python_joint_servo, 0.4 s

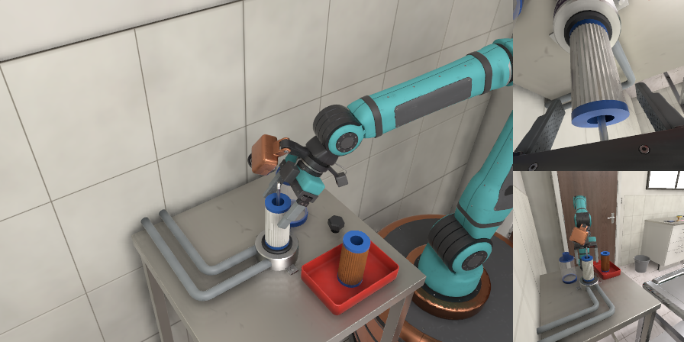R joints 16 -14 118 1 40 -1, 610 -158 156, 56 -15 -81, 27 96 0, 87. Camera 1077 467 928, -42 -63 -65, -83 56 0
arm.servo_j([0.284, -0.250, 2.066, 0.014, 0.703, -0.015])
arm.gripper.move(0.087)

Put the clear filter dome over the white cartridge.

arm.servo_j([0.285, -0.264, 2.058, 0.015, 0.725, -0.017])
arm.gripper.move(0.088)
